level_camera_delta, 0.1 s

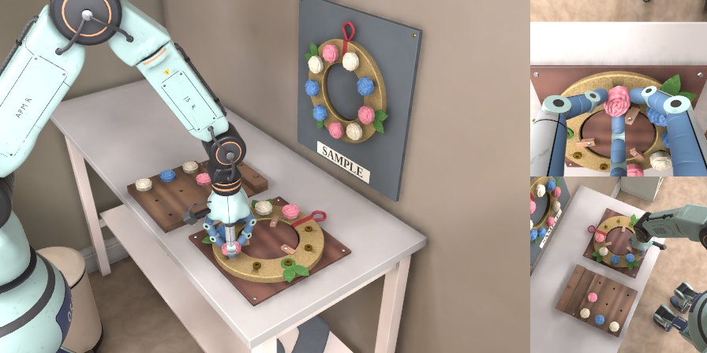R -89 756 889, 0 100 0, -10 0 99, 31, tips 0 -23 146, 20 12 146, -21 12 145. Base. Camera 790, -1 55 84, 100 2 0

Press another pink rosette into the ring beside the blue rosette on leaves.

R500507500500500500484t500520489i474485484m524487486
